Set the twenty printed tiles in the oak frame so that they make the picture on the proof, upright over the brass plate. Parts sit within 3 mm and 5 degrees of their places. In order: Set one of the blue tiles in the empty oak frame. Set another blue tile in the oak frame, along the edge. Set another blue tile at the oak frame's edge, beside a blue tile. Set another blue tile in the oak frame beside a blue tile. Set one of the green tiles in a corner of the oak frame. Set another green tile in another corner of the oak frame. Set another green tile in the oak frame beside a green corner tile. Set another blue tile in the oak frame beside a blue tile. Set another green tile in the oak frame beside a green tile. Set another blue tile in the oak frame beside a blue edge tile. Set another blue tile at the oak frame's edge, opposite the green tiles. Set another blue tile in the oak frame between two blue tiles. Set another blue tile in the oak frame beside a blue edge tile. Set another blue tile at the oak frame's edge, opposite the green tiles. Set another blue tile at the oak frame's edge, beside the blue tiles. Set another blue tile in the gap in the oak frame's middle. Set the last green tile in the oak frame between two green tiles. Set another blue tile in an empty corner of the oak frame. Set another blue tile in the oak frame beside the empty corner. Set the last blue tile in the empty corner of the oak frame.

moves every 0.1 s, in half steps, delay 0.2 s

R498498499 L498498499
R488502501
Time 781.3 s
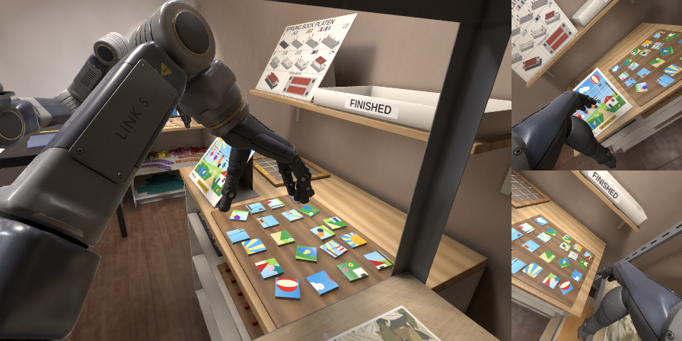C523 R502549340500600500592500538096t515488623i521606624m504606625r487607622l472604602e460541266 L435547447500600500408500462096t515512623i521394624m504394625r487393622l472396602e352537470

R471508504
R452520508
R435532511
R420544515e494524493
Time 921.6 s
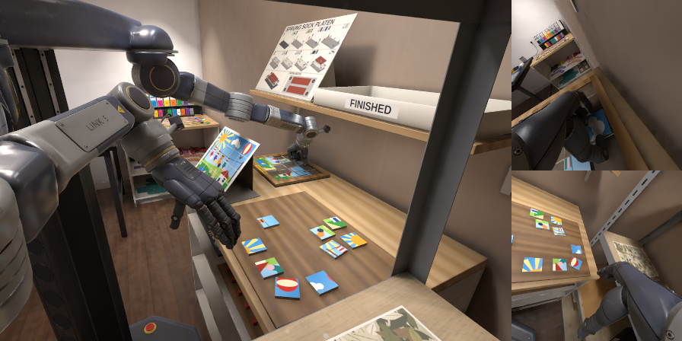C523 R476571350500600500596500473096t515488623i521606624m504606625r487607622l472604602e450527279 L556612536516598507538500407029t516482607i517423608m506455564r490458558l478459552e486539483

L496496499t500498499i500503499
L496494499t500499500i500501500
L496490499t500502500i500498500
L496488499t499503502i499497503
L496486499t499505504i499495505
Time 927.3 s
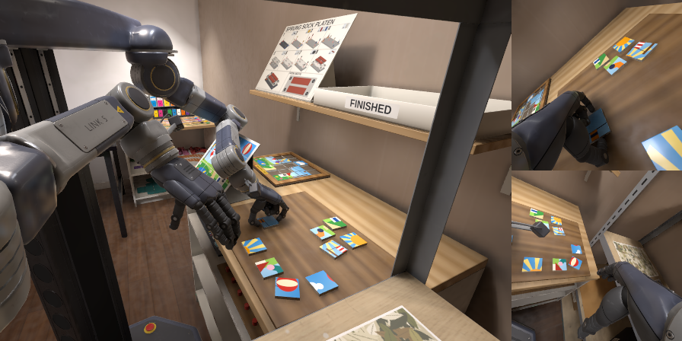C523 R476571350500600500596500473096t515488623i521606624m504606625r487607622l472604602e450527279 L511612415500600500409500459036t515488612i515418612m506457574r490460566l479461559e479551482

Lt500501500i499500500
Lt500498501i500502501m500500499r500500499l500500499
Lt500497500i500503500m500500497r500500497l500500497
L498496499
L498492499m500500497r500500497
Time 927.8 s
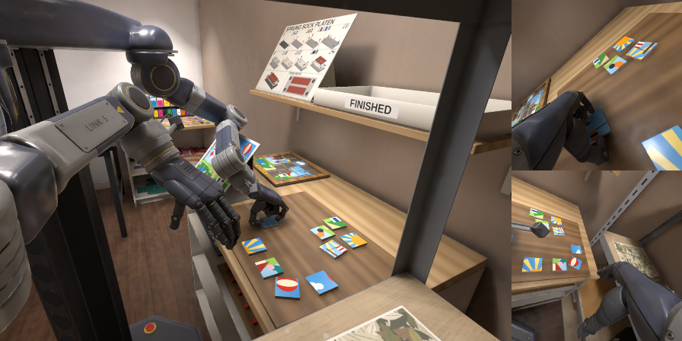C523 R476571350500600500596500473096t515488623i521606624m504606625r487607622l472604602e450527279 L511612415500600500409500459030t516484608i516422608m506457574r490460566l479461559e479551482

L497484501t501495498i501505498m500500497r500500497l501499498e506490500
L499474502m500500497l501499498
L509472503m500500497r500500497l500499498
L524482509m500500497l500500498
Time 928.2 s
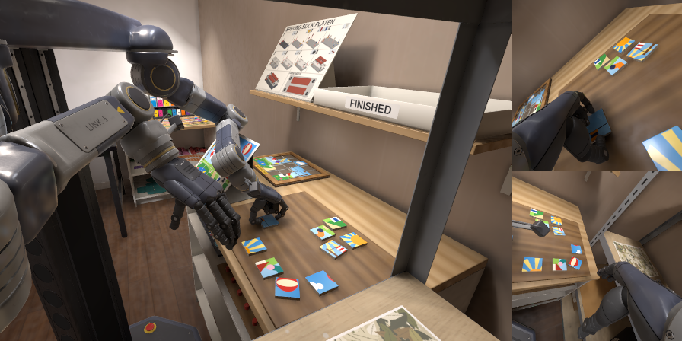C523 R476571350500600500596500473096t515488623i521606624m504606625r487607622l472604602e450527279 L511611415500600500409500459028t516483607i516423608m506457570r490460562l479461556e480550482

L544492518t499496499m500500497r500499498l500499498
L566498530m500499498
L583500541e501470520
L597500550500502500500r499499499e503466520
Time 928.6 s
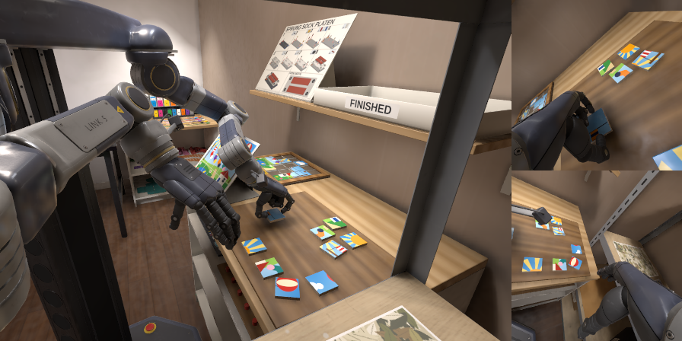C523 R476571350500600500596500473096t515488623i521606624m504606625r487607622l472604602e450527279 L516607417500600500409500459028t517482607i516423608m506456566r491460559l479460553e480547484

L602500559e502470518
L599498566e501474515
L595498573e499476515
L587498581e497478514
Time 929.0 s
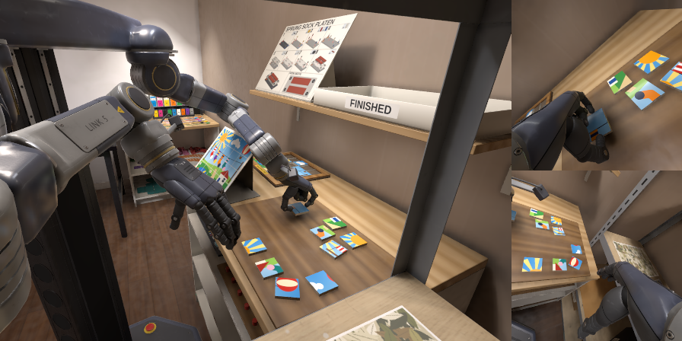C523 R476571350500600500596500473096t515488623i521606624m504606625r487607622l472604602e450527279 L537607428499600500408499460028t516482607i516423608m506456565r490459558l479459553e480540488

L578498590e494480515
L567498597e490484516
L553498605501502498500e484482520
L538498612e479486522
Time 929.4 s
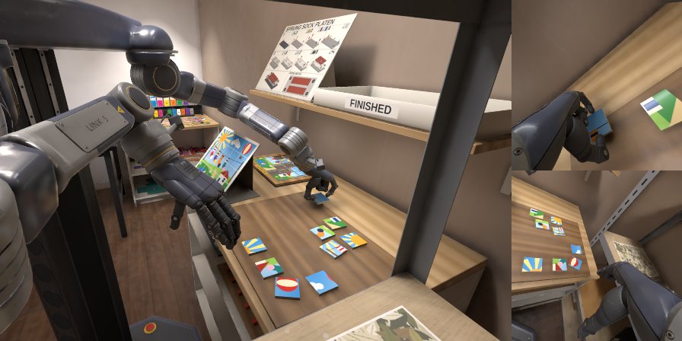C523 R476571350500600500596500473096t515488623i521606624m504606625r487607622l472604602e450527279 L557607446499600500408499460028t516482607i516423608m506456565r490458558l479459553e480535491

L521498618e471490526
L503498618e466490528
L488496619e459490530
L474496616500502500500e450494531
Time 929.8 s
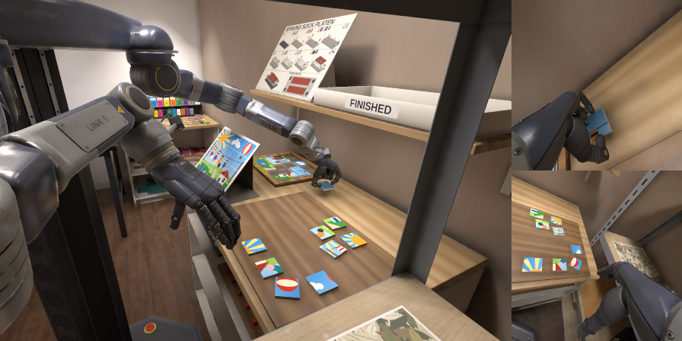C523 R476571350500600500596500473096t515488623i521606624m504606625r487607622l472604602e450527279 L567607471499600500408500461028t516482607i516423608m506456565r490458558l479459553e475532496

L462496614e448492530
L453496611e445492529
L446496608501500498500e444494526
L441496604e439496522
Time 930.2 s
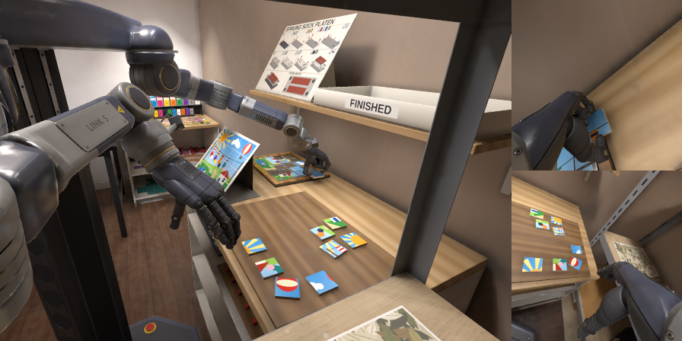C523 R476571350500600500596500473096t515488623i521606624m504606625r487607622l472604602e450527279 L562607497499600500408499462028t516482607i516423608m506456565r490458558l479459553e465530503

L440494593e449498517
L446494576
L458496557
L470498536
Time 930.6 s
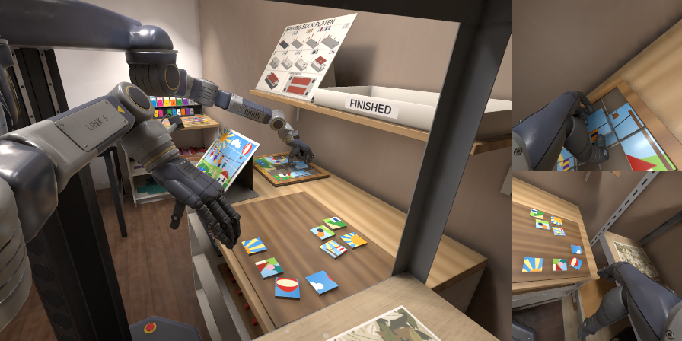C523 R476571350500600500596500473096t515488623i521606624m504606625r487607622l472604602e450527279 L550607521500600500408500462028t516482607i516423608m506456565r490458558l479459553e451529508

L483500517
L492504505
L498504499
L498502499
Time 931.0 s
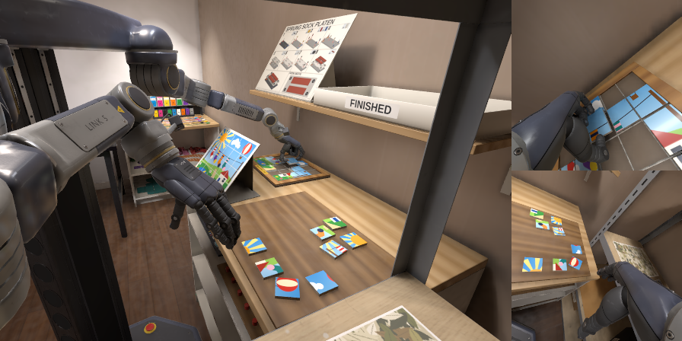C523 R476571350500600500596500473096t515488623i521606624m504606625r487607622l472604602e450527279 L543607530500600500408500462028t516482607i516423608m506456565r490458558l479459553e445530509

hold
hold
hold
hold
hold
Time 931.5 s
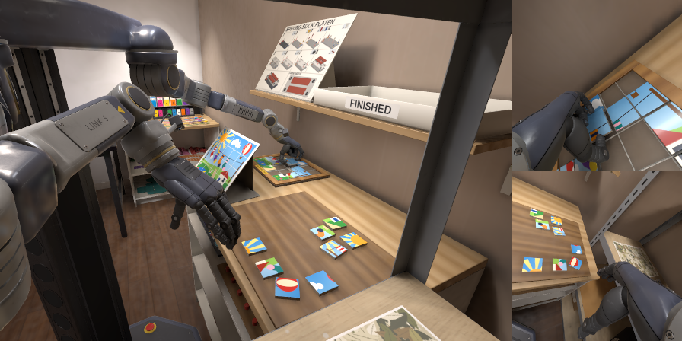C523 R476571350500600500596500473096t515488623i521606624m504606625r487607622l472604602e450527279 L543608530500600500408500462028t516482607i516423608m506456565r490458558l479459553e445531509

L498496495
hold
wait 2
L497504501500502500500
L496510500
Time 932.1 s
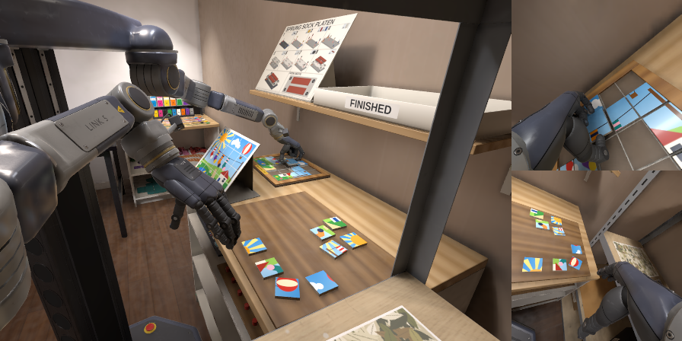C523 R476571350500600500596500473096t515488623i521606624m504606625r487607622l472604602e450527279 L543608530500600500408500462028t516482607i516423608m506456565r490458558l479459553e445530509

L496512499
L498512499
L498508499
L498504499
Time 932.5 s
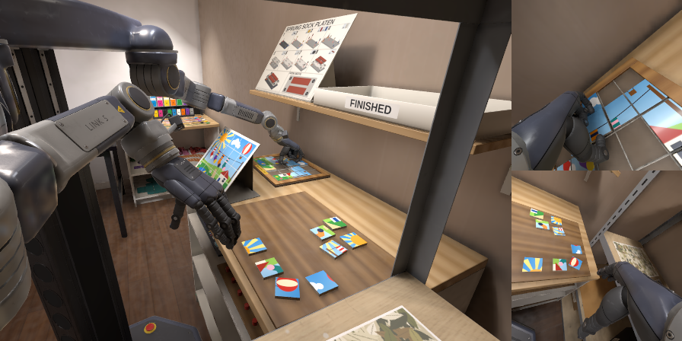C523 R476571350500600500596500473096t515488623i521606624m504606625r487607622l472604602e450527279 L543610530500600500407500463028t516482607i516423608m506456565r490458558l479459553e445532509

hold
hold
hold
hold
